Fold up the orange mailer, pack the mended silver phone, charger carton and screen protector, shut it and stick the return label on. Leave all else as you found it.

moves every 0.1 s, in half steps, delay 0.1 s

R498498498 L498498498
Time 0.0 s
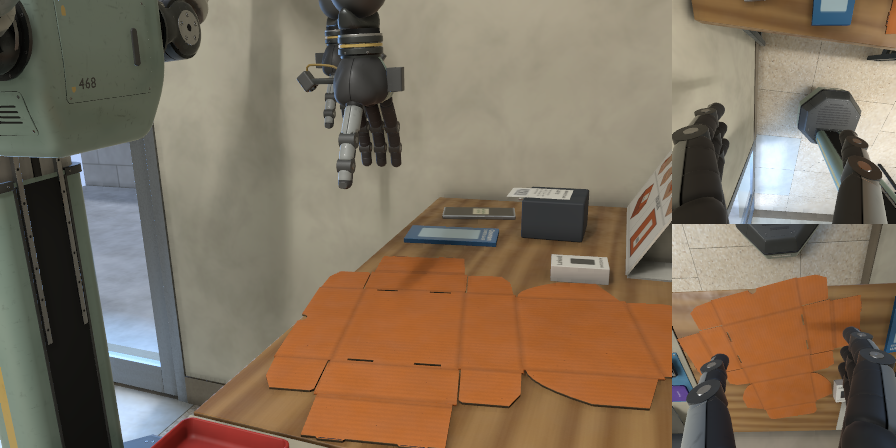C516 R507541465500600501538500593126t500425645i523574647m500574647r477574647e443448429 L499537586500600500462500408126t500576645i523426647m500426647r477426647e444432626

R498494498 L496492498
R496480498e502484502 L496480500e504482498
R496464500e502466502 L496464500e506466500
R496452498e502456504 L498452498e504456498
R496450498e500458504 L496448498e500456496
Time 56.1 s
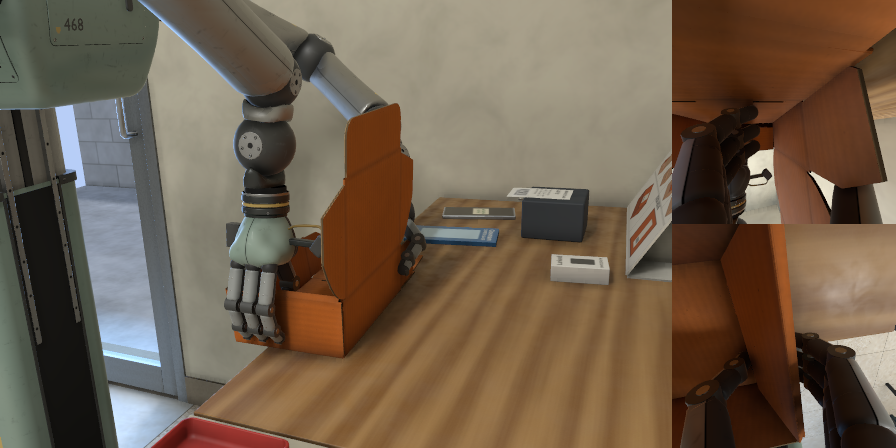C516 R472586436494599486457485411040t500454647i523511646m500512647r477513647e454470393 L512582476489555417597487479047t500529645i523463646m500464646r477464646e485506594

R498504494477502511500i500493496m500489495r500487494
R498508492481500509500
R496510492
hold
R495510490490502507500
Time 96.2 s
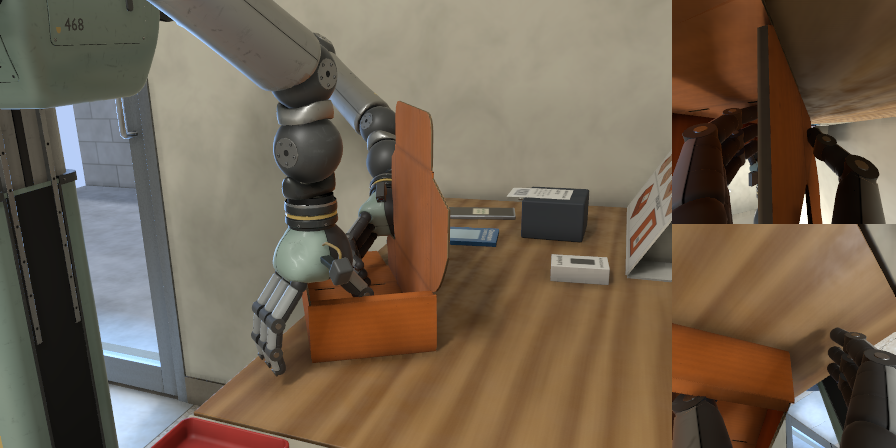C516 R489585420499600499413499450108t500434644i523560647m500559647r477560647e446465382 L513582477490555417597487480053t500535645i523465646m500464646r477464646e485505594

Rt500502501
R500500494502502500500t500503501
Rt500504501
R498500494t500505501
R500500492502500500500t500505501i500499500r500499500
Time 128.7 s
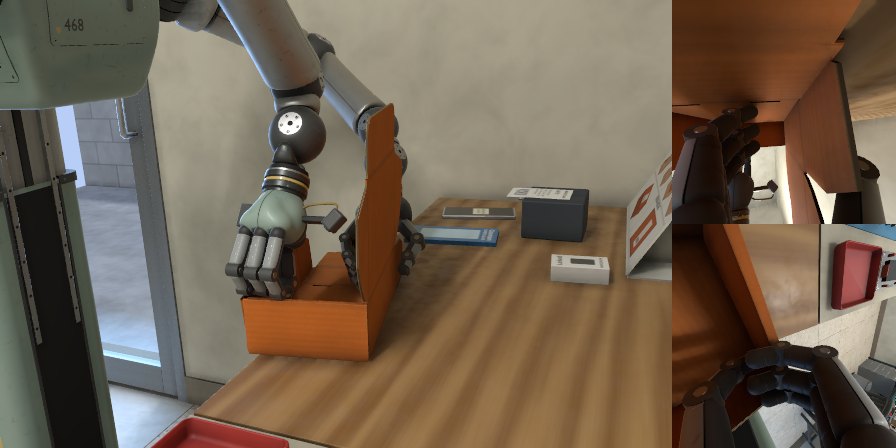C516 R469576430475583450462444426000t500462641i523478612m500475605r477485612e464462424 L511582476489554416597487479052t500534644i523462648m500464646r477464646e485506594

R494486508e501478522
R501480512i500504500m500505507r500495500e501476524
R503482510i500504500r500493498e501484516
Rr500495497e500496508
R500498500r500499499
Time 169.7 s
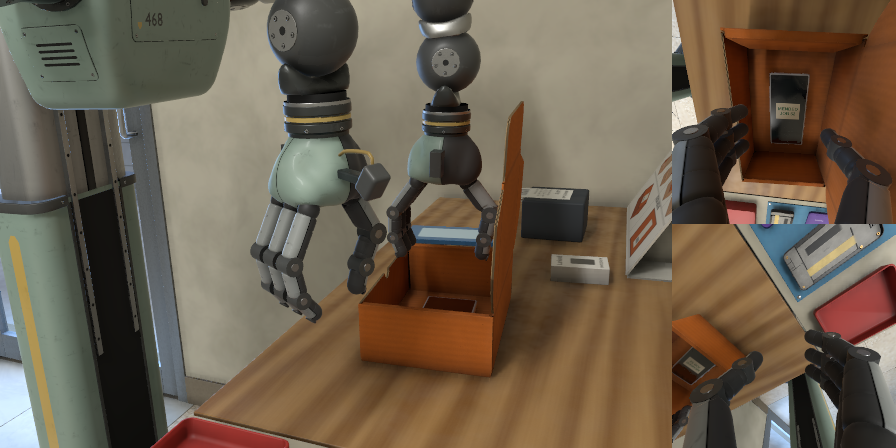C516 R494555388500600501418500442048t500466645i523532647m500532647r477532647e443448348 L531563451497600502591503458084t500552645i523451647m500451647r477451647e537459516

L532496596500536500500e511480578
L534498600500538500500e509490586
L534498600500538500500e505498590
L534498600500538500500e499494588
L534498600500536500500
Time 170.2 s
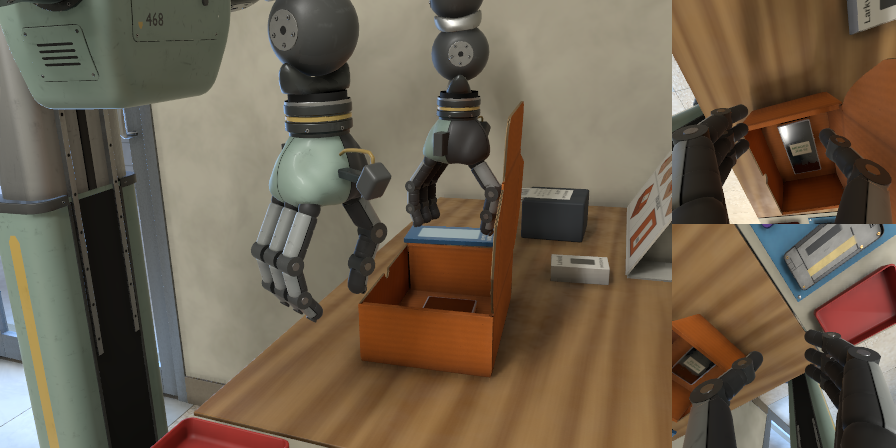C516 R494555388500600500418500442048t500466645i523532647m500532647r477532647e443448347 L540563477498600502570503429083t500551645i523451647m500451647r477451647e538455540

L534498598502536500500
L535498592502538500500
L539498580500538500500
L544498566500538500500
L551498547502538500500
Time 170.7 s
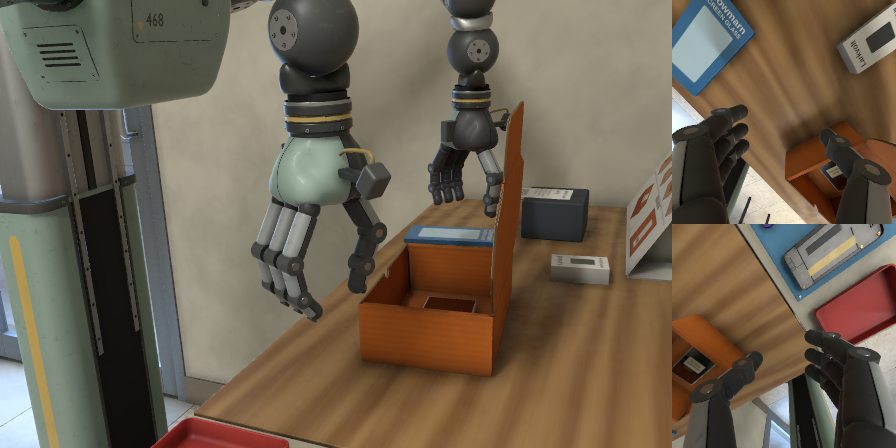C516 R494554388500600500418500442048t500466645i523532647m500532647r477532647e443448347 L551563500499600503542503409083t500551645i523451647m500451647r477451647e534453559

L554500527502536500500
L559500511500536500500
L562500496500538500500e509508475
L563500488500538498500e512518465
L565500482500538498500e513518455
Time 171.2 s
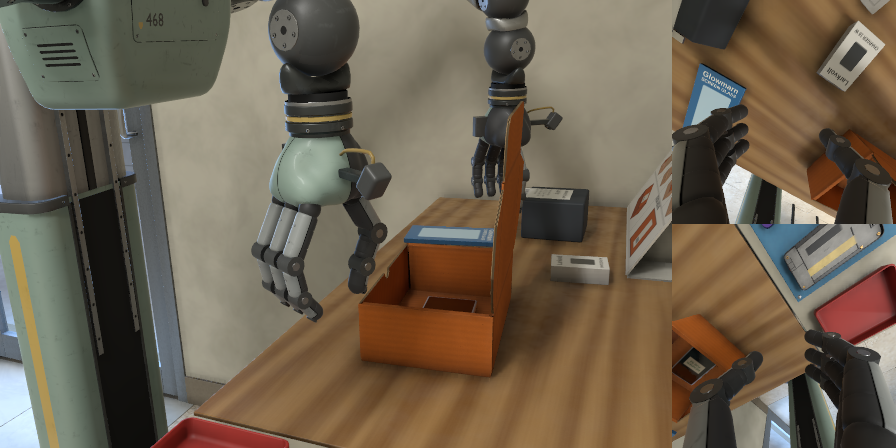C516 R494554388500600500418500442048t500466645i523532647m500532647r477532647e443448348 L568563502500600504508504400083t500551645i523451647m500451647r477451647e535455556

L567500478500538500500
L567502474500536500500e513518441
L564506468500536498500e512528435
L554516459500530498500
L541524448500524498500
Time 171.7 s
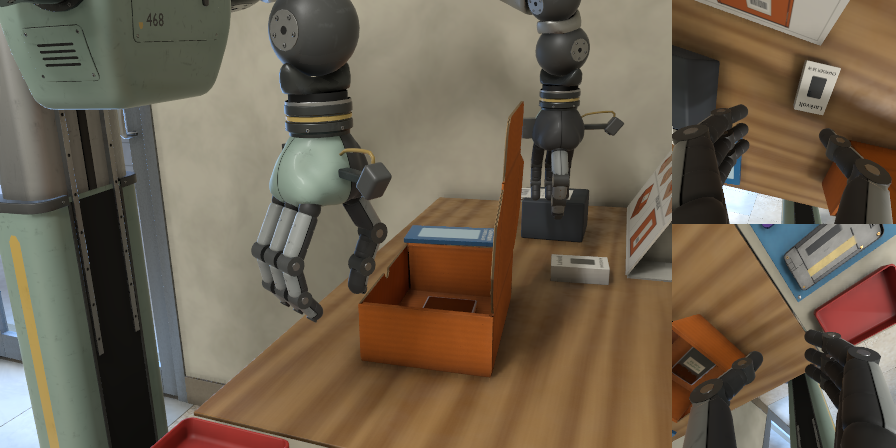C516 R494554388500600500418500442048t500466645i523532647m500532647r477532647e443448347 L586565494501600504475504403083t500551645i523451647m500451647r477451647e539460539

L523532443500514498500
L507536442
L498524464
hold
hold
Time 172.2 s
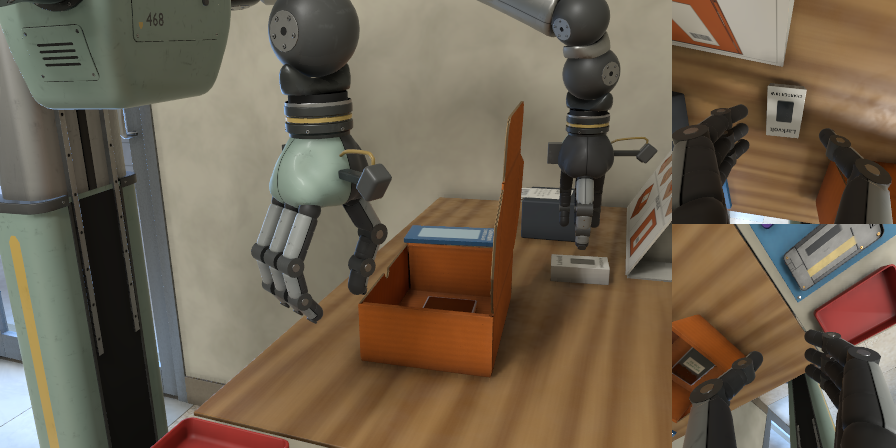C516 R494555388500600500418500442048t500466645i523532647m500532647r477532647e443448347 L589572483501600504469504405083t500551645i523451647m500451647r477451647e539466526

hold
hold
hold
hold
L500500504
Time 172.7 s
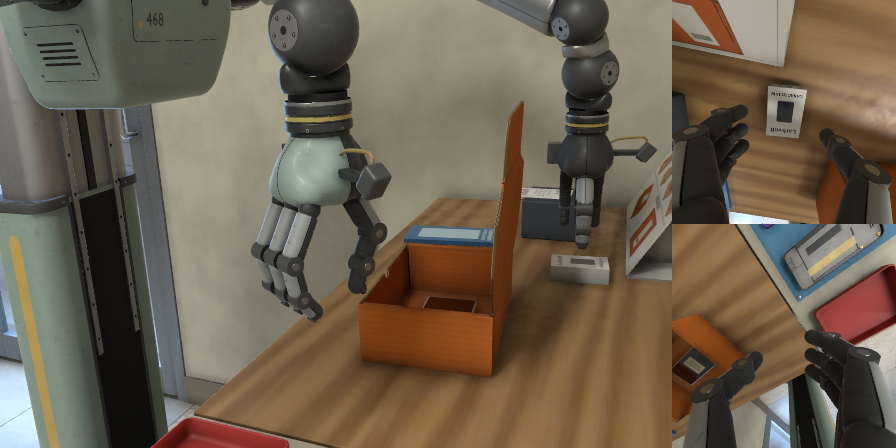C516 R494555388500600500418500442048t500466645i523532647m500532647r477532647e443448347 L589572483502600504469504405083t500551645i523451647m500451647r477451647e539466526

hold
hold
hold
L496518500500502500500
L496540500
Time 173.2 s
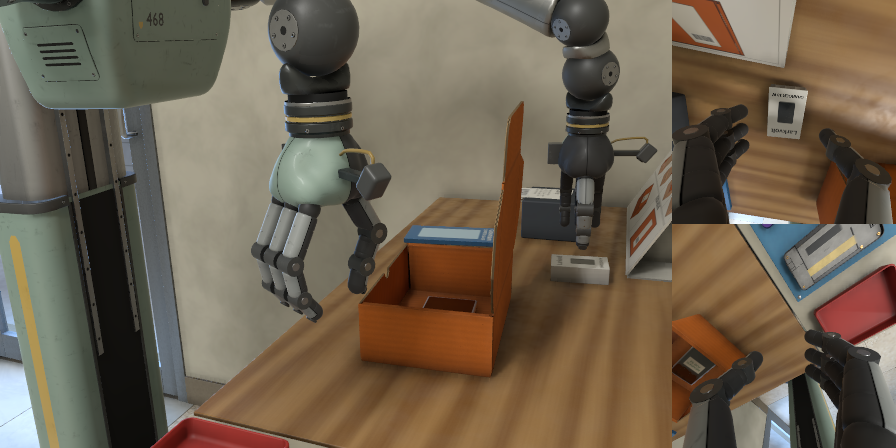C516 R494554388500600500418500442048t500466645i523532647m500532647r477532647e443448347 L589574483502600504468504405083t500551645i523451647m500451647r477451647e539467526

L496552502500502500500
L498548502
L496540502
L496528502
L498514502
